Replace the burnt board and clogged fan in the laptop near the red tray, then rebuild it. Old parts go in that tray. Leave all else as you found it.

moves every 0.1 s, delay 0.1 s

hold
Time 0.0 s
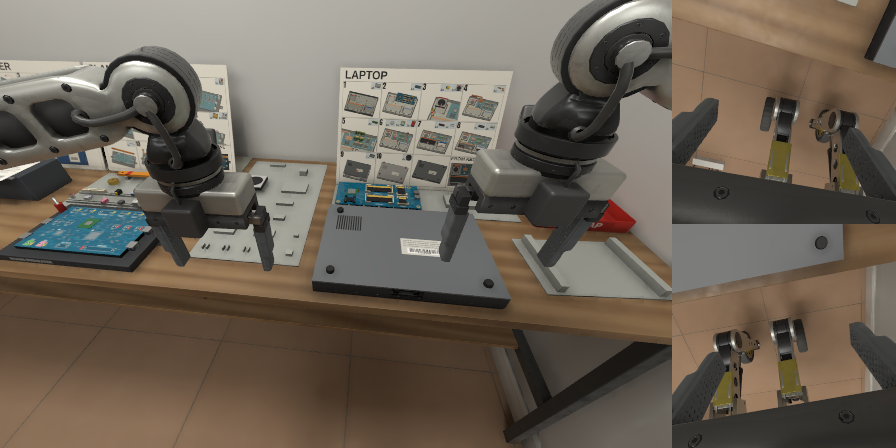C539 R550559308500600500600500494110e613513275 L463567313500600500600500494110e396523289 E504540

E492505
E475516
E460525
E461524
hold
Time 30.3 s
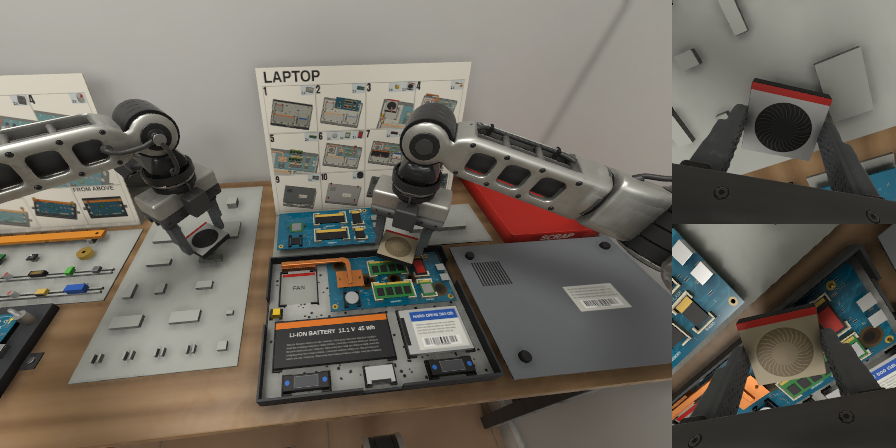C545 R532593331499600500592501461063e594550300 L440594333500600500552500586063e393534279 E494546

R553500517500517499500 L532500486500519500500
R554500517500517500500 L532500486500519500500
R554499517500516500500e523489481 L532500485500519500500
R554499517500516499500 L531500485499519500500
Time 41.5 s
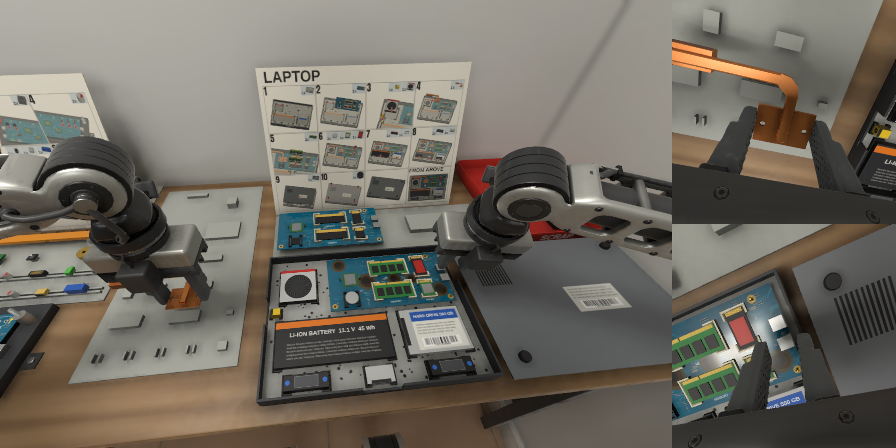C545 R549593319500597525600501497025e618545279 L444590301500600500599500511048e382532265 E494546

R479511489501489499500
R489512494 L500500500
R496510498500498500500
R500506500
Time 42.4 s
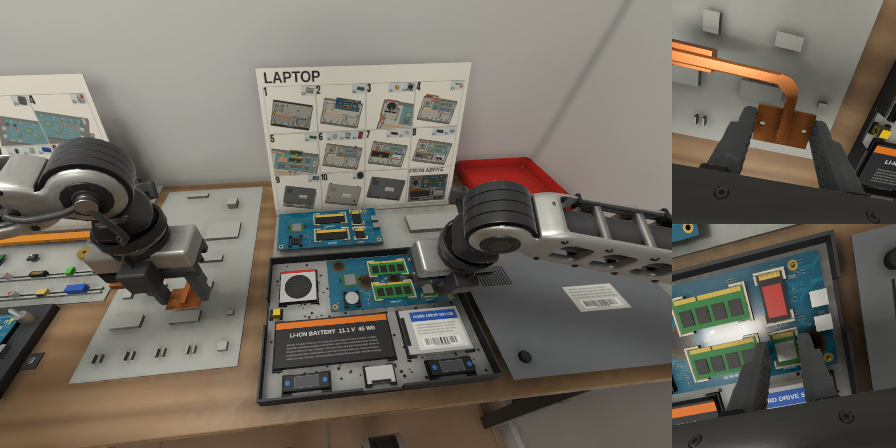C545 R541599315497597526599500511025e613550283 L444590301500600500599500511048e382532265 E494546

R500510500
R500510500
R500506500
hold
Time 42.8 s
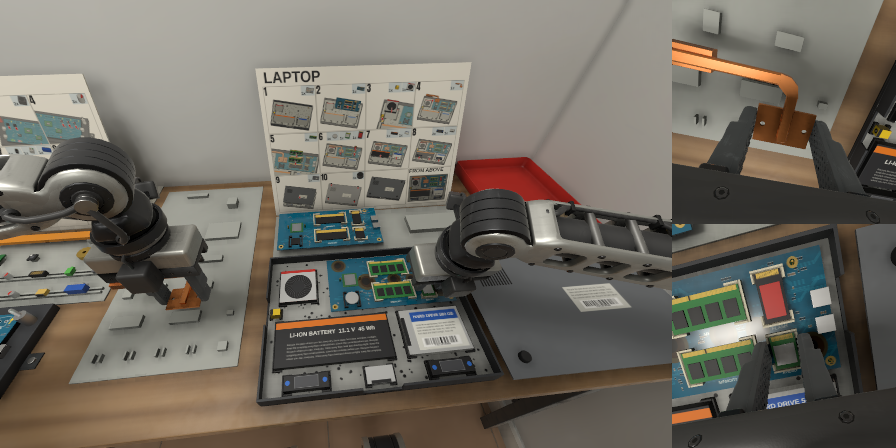C545 R541602315497597526599500511025e613551283 L444590301500600500599500511048e382532265 E494546

hold
R500500500500500500491
hold
hold
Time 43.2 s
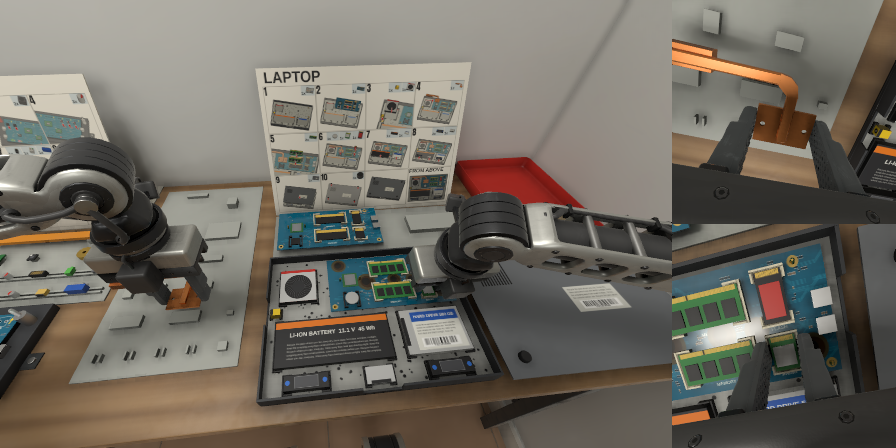C545 R541603315497597526599500511021e613551283 L444590301500600500599500511048e382532265 E494546

hold
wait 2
R500491500
R499483502
R493483509
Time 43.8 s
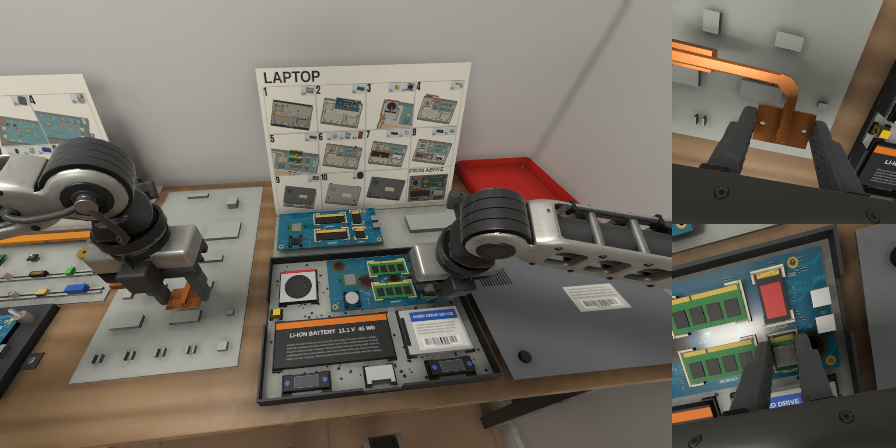C545 R541600315497597526599500511021e613551283 L444590301500600500599500511048e382532265 E494546

R485488518
R476493529
R468497538
R465500542e461503531
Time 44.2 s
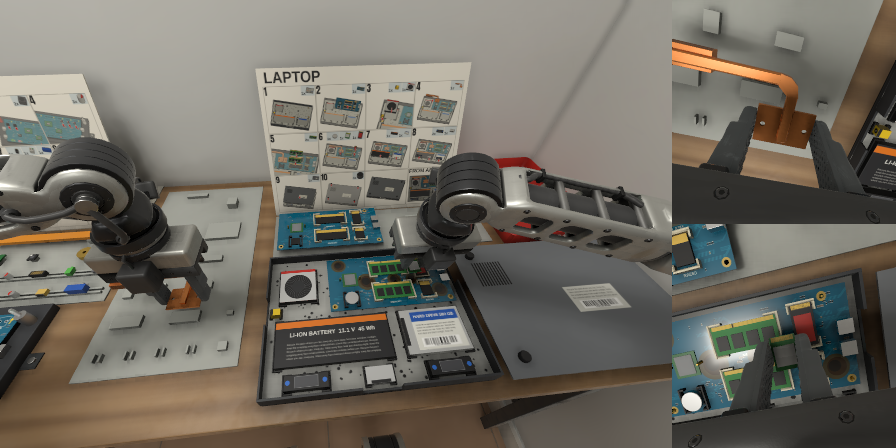C545 R533596325497597525599500511021e606551290 L444590301500600500599500511048e382532265 E494546

R464500542e461500528
R466500540
R470501536
R479505526
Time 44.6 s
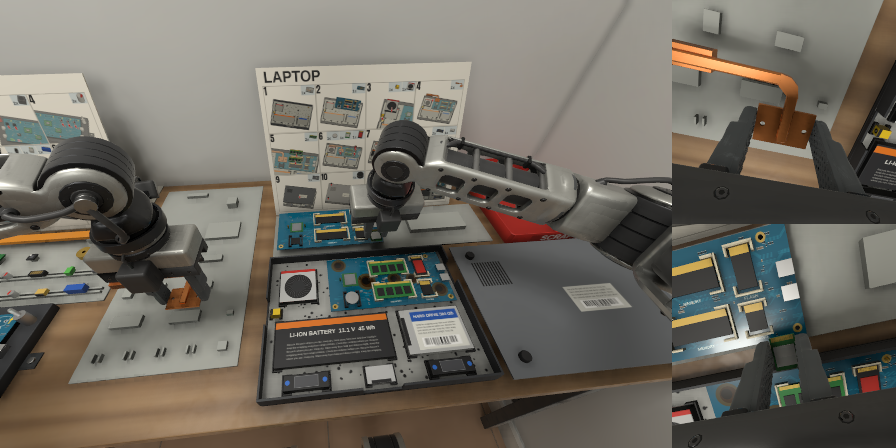C545 R518596342498597525599500511021e589552302 L444590301500600500599500511048e382532265 E494546

R487509516
R494510508
R498508502
hold
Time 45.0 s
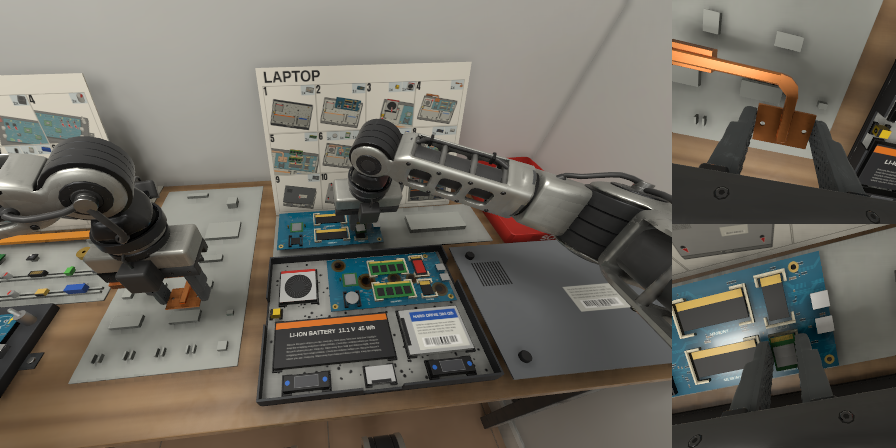C545 R513599348497597526599500511021e580553305 L444590301500600500599500511048e382532265 E494546

R501502500
hold
hold
hold
R500504499
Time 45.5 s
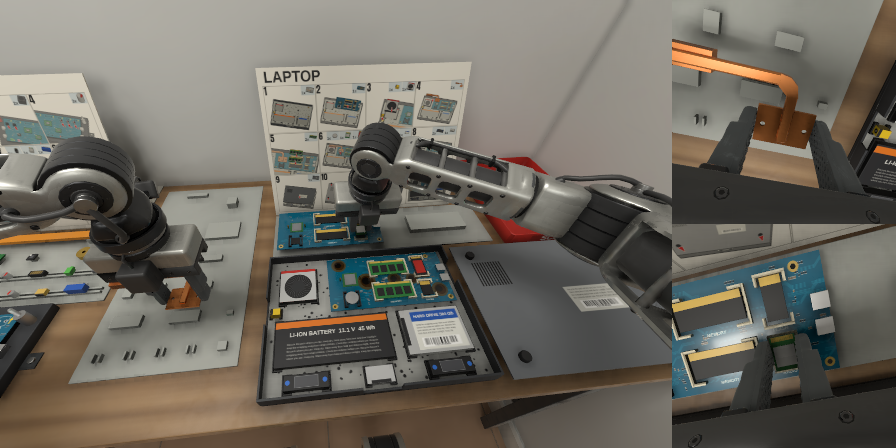C545 R513600348497597526599500511021e581553305 L444590301500600500599500511048e382532265 E494546

R500507498500501500500
R500507499
R500504500
hold
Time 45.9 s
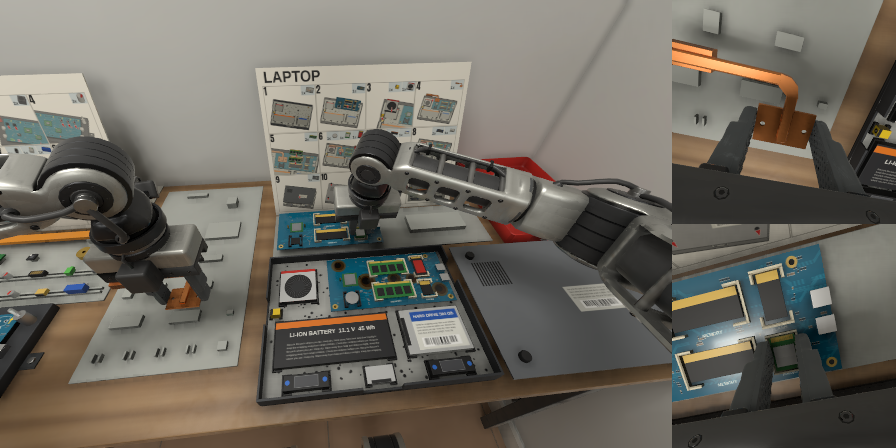C545 R513602348498596526600500510021e581554305 L444590301500600500599500511048e382532265 E494546

hold
R500501500500500500510
R500500500500500500504
hold
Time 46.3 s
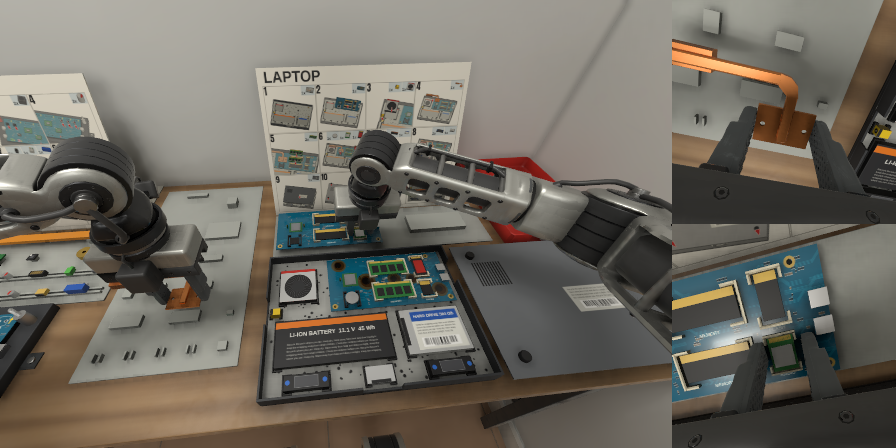C545 R513602348497597526600500510031e581555305 L444590301500600500599500511048e382532265 E494546

hold
hold
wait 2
R501492499
R503484498
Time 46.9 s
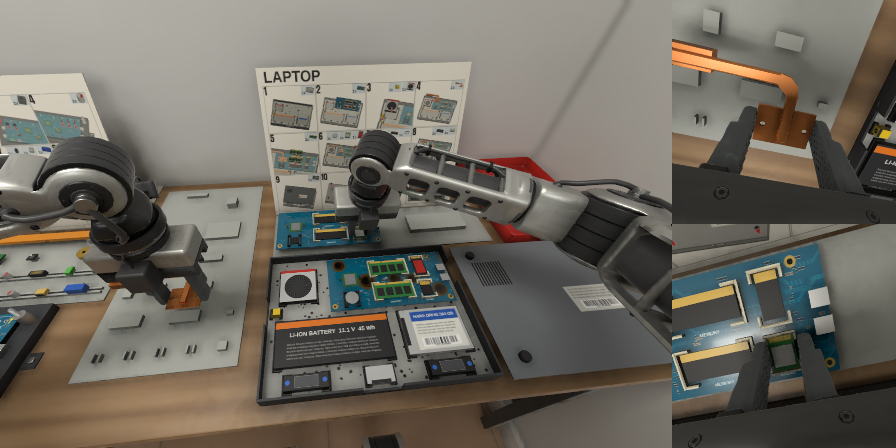C545 R513602348498597526600500510025e581555305 L444590301500600500599500511048e382532265 E494546

R510483492497500500500
R519488484494500499500
R531494475491500499500
R540498468489500499500e536495483
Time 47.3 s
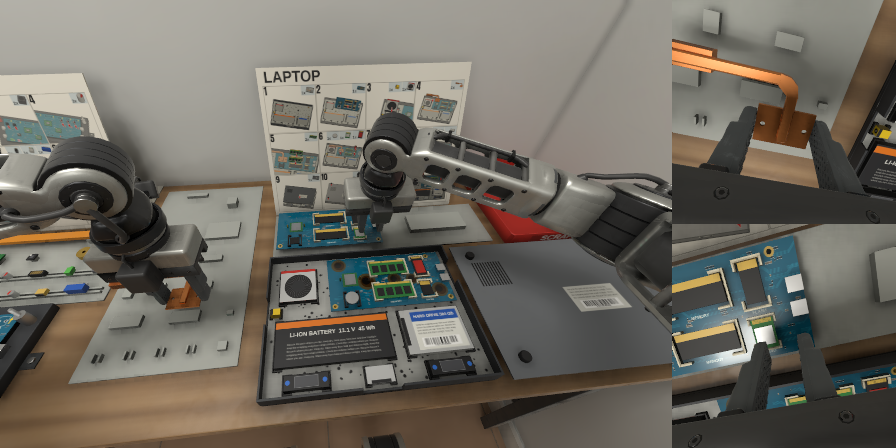C545 R519596343498598520600500510025e585552304 L444590301500600500599500511048e382532265 E494546

R543501465488500499500e537494480
R540501467488499499500
R530504475491499499500
R519508484494500499500
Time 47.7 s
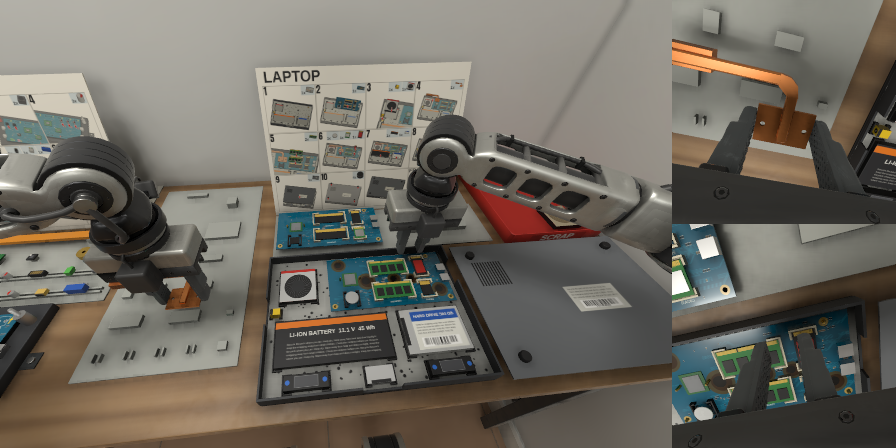C545 R537596329500600505599500511025e600550296 L444590301500600500599500511048e382532265 E494546

R509509492
R504508497498500500500
R501505499499500500500
R500502500
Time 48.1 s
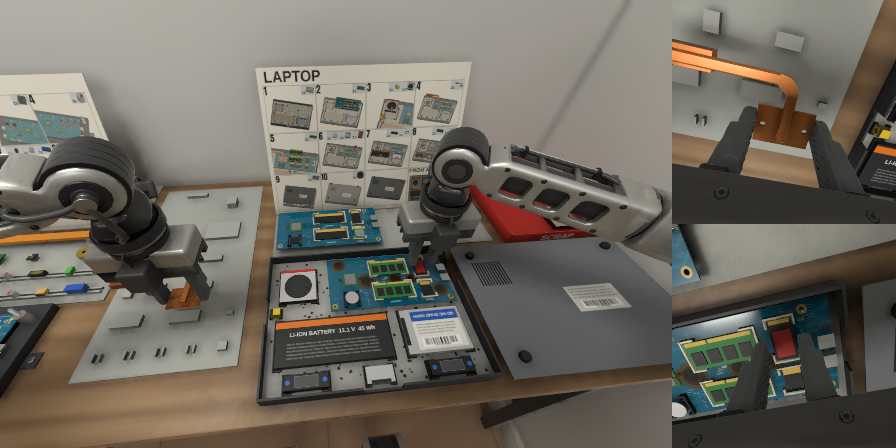C545 R541599326500600500599500511025e604551292 L444590301500600500599500511048e382532265 E494546

hold
hold
R500505501
R500509501
R500509500
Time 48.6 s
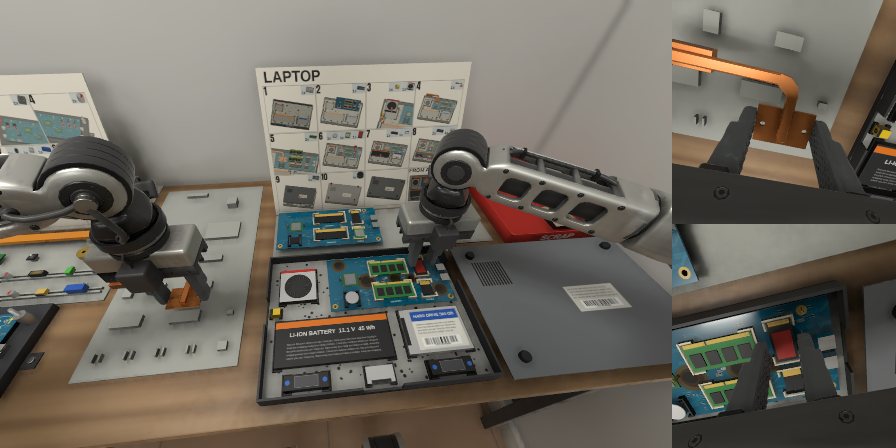C545 R540600326500600500599500510025e604551292 L444590301500600500599500511048e382532265 E494546

R499506500
R500504500
R500502500
hold
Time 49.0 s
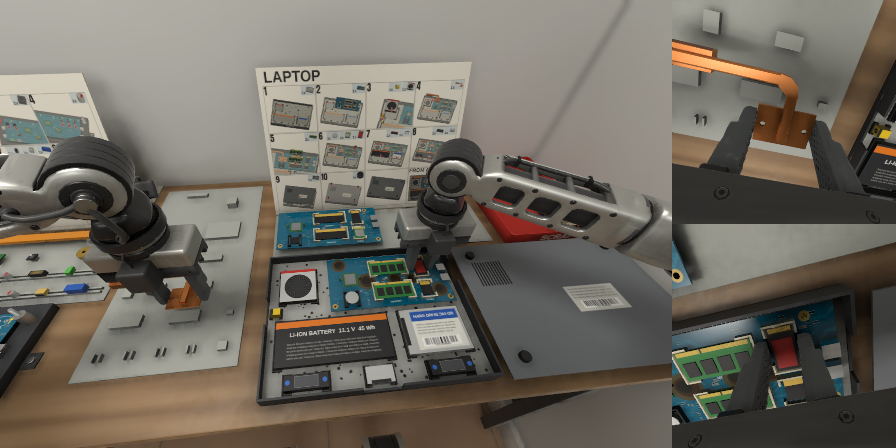C545 R540603326500600500599500510025e604552292 L444590301500600500599500511048e382532265 E494546

R500500500500500500491
hold
hold
hold
